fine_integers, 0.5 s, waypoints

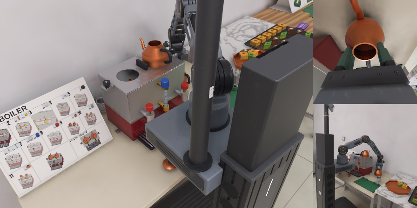R 522 -249 834, 0 0 -100, 9 -100 0, 60. Base. Camera -422 564 1604, 63 -45 -63, -61 -79 -5
52167,-24873,83414,31374,1388,-61,6040,0,0,0

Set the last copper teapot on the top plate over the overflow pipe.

52174,-24873,86388,31322,1221,-24,5096,2,0,-9
